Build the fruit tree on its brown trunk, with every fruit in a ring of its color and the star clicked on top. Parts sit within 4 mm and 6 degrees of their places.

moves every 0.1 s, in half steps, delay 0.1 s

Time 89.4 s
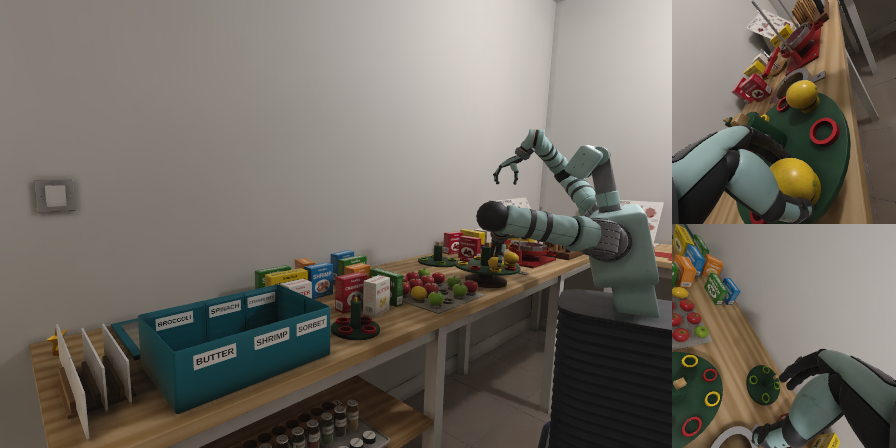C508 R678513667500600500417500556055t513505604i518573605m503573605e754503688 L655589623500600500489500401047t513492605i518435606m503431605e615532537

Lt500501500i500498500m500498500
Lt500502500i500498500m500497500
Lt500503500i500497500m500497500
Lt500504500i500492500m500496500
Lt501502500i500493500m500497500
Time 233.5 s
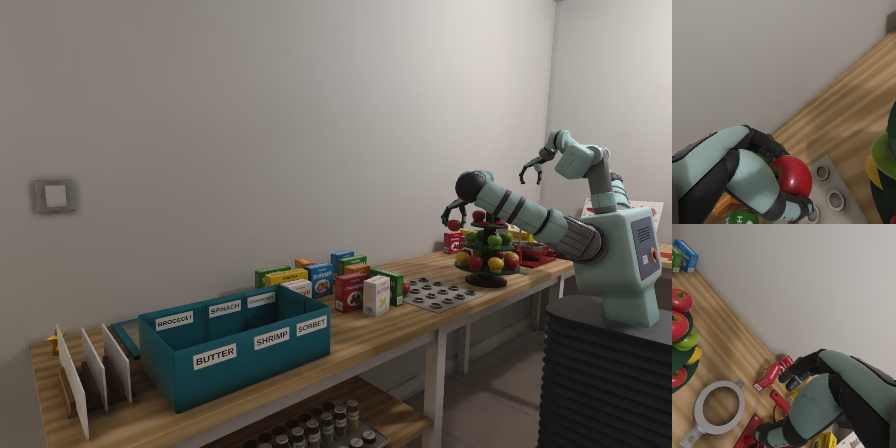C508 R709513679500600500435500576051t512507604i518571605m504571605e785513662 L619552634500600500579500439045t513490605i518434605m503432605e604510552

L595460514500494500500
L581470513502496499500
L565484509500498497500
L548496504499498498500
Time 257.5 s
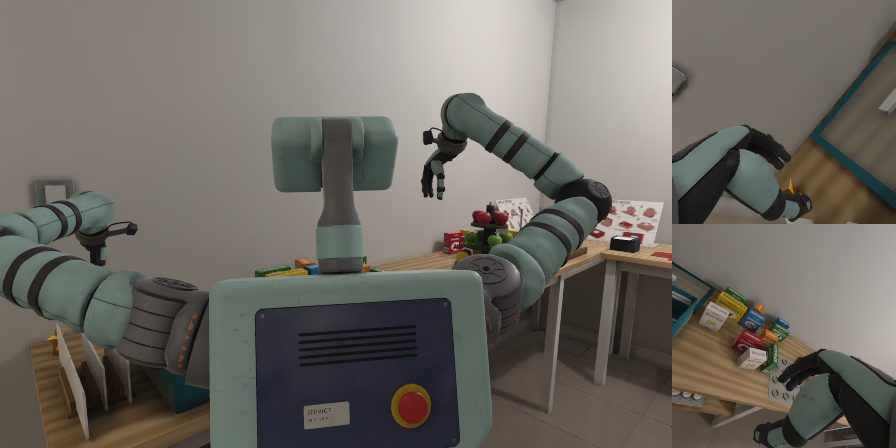C508 R557513483500600500481500598051t512507604i518571605m504571605e614513431 L353565482501600500562500421042t513488604i518433606m503433605e371529389

L425540508501452502500
L427544506501452502500
L430550507498458501500
L435554507498466501500
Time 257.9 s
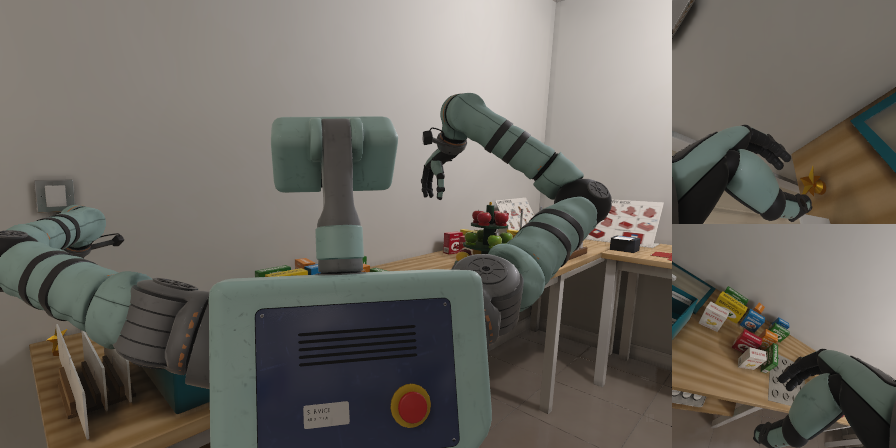C508 R557513483500600500481500598051t512507604i518571605m504571605e614513431 L336575484501600500586500450042t513488604i518433606m503433605e373534398

L453554506501476502500
L469550503501486502500
L484536500
L496524498
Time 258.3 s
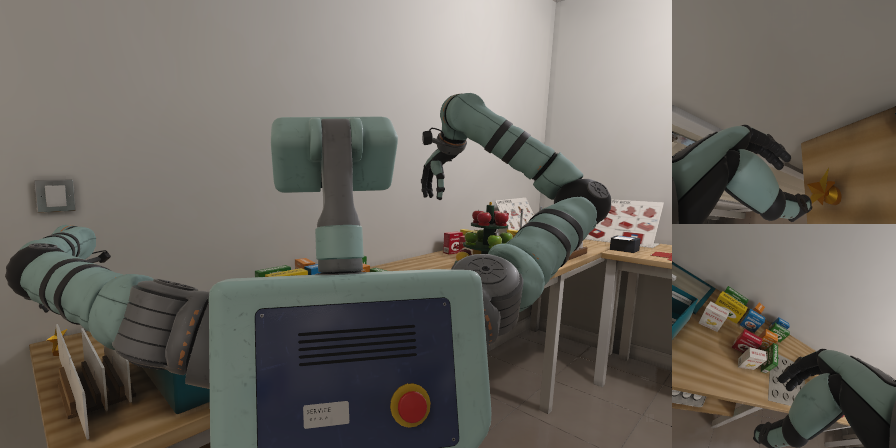C508 R557513483500600500481500598051t512507604i518571605m504571605e614513431 L324587485501600500594499467042t513488604i518433606m503433605e376541408

L502510499
hold
hold
hold
hold
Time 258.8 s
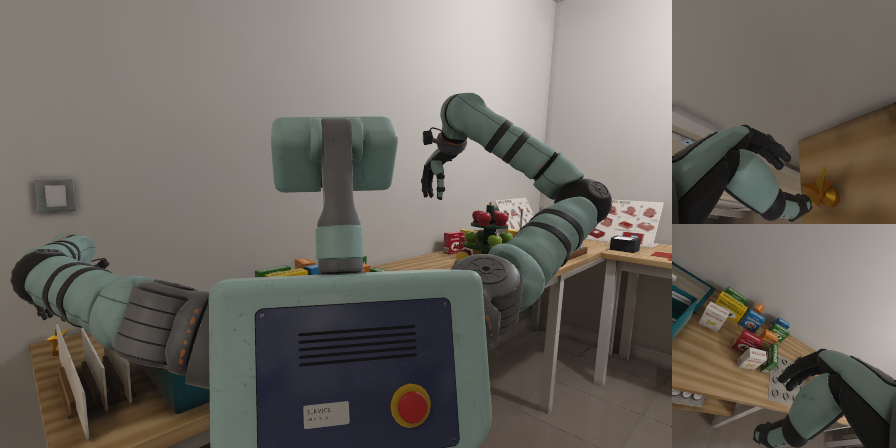C508 R557513483500600500481500598051t512507604i518571605m504571605e614513431 L323591485500600500595500467042t513488604i518433606m503433605e376543409

L503496497
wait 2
L505512496500496500500
L503532495501492502500
L502552496501488502500
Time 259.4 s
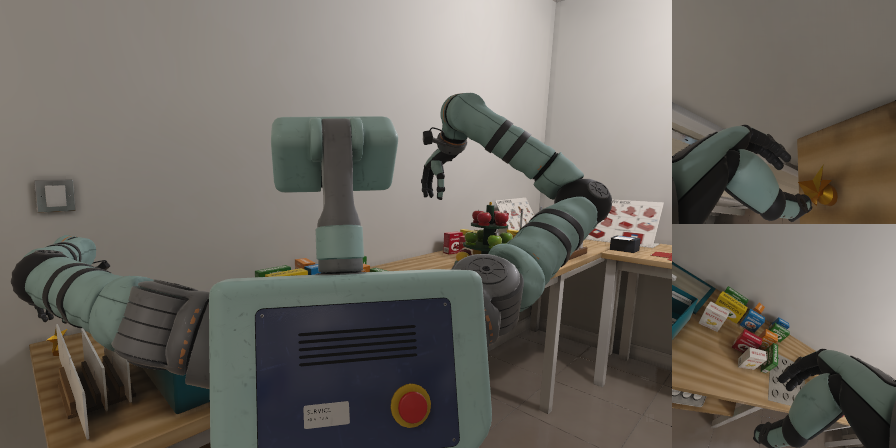C508 R557513483500600500481500598051t512507604i518571605m504571605e614513431 L323593485500600500595500469042t513488604i518433606m503433605e376543409

L503566497500486500500e513528525
L503564497500490500500
L503550497t500497500i500503500m500503500
L502534496t500495500i500505500m500505500
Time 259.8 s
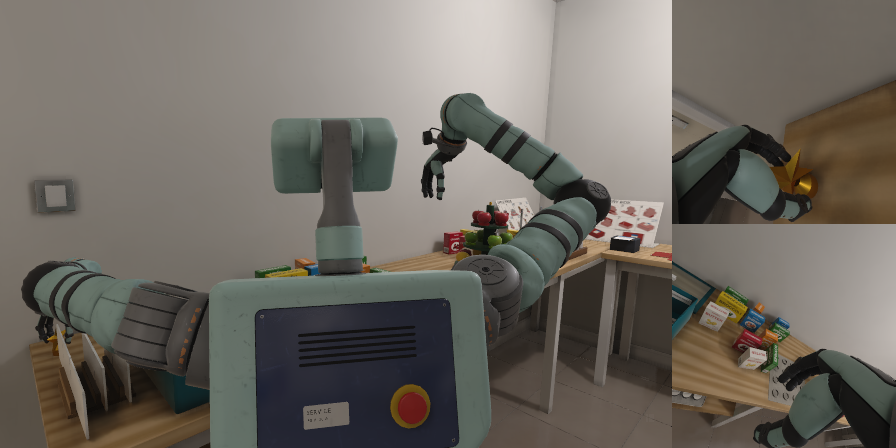C508 R557513483500600500481500598051t512507604i518571605m504571605e614513431 L323607485500600500597500477042t513488604i518433606m503433605e378549412

L502520496i500505500
L503508497t500495500i500506500m500505500
Lt500496500i500506500m500505500
Lt500496500i500506500m500505500
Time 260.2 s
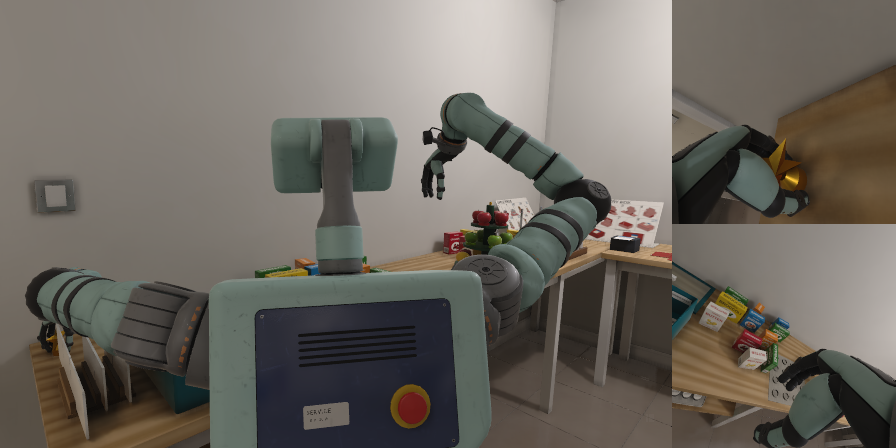C508 R557513483500600500481500598051t512507604i518571605m504571605e614513431 L324612485500600500597500477031t513483605i518440606m503439605e378552413

Lt500496500i500506500m500505500
Lt500496500i500506500m500505500
Lt499500500i500502500m500505500
Lt500499500i500502500m500501500
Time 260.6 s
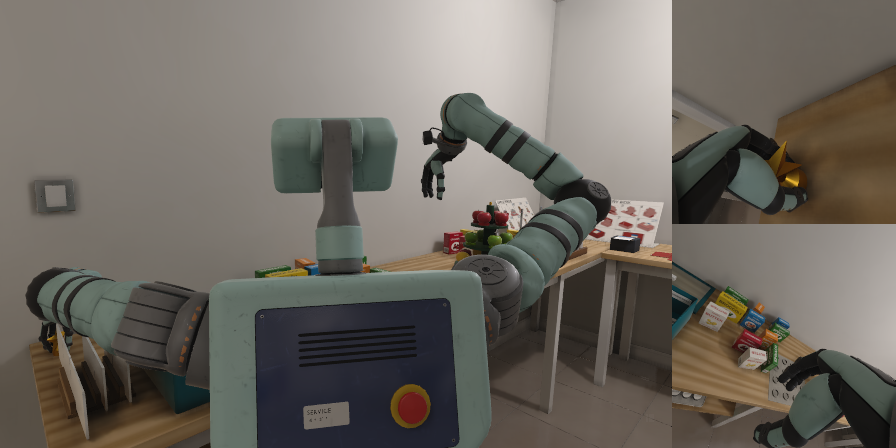C508 R557513483500600500481500598051t512507604i518571605m504571605e614513431 L323612485500600500597500477023t513480605i518445606m503445605e378552413

Lt500492498i500506498m500501499
Lt501485496i500509497m500502498
Lt501484496i499510497m500504499
L502494496t502487497i499508498m500504499
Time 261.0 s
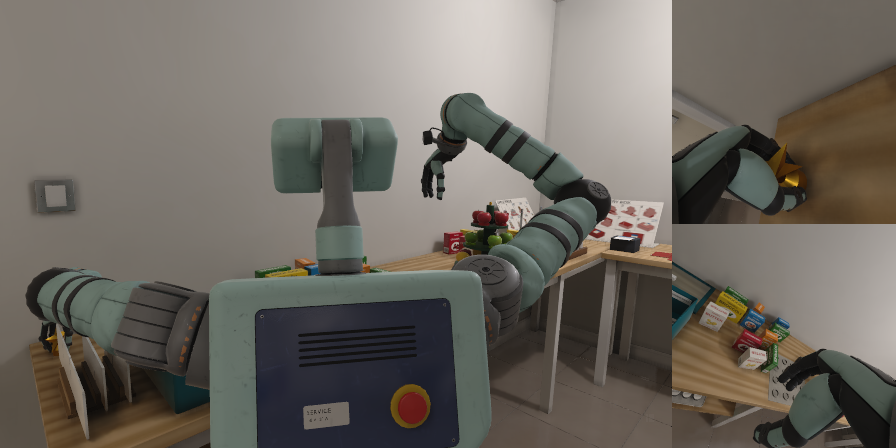C508 R557513483500600500481500598051t512507604i518571605m504571605e614513431 L323612485500600500597500477020t512479604i518447605m503445605e378552413

L502482496
L503464497
L503438497
L504410499
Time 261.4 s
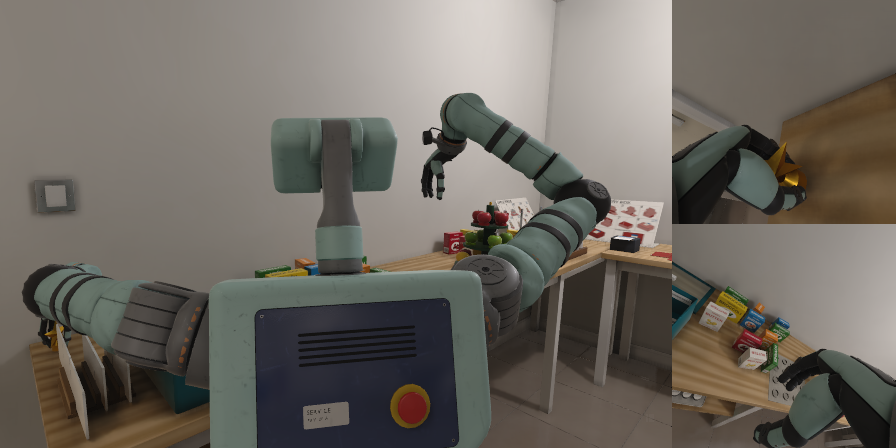C508 R557513483500600500481500598051t512507604i518571605m504571605e614513431 L323607485500600500597500477020t513479604i518447606m503445605e378550412

L506390498
L506380498
L512386498i500509497
L513402497t502486496i500510496m500505498
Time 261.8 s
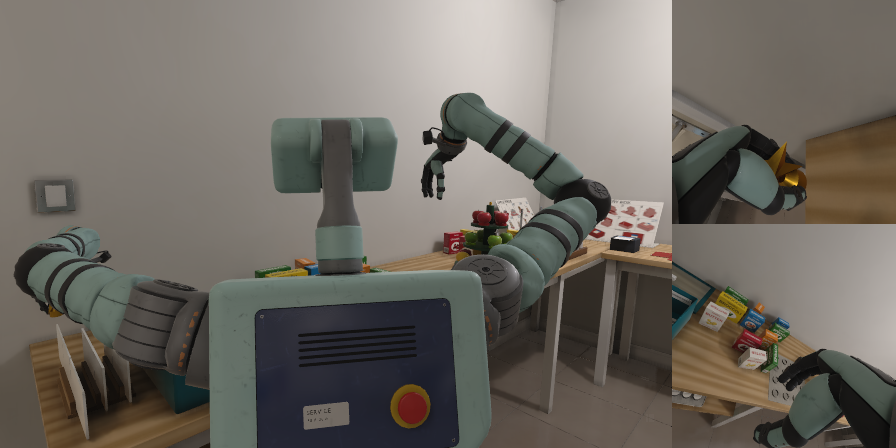C508 R557513483500600500481500598051t512507604i518571605m504571605e614513431 L324583485500600500597500477020t513479604i518447606m503445605e377541410

L517422499t502484496i499511496
L524442501t502483495i499511496e509472505
L544466502m501505498
L567486502t502486496i500509497
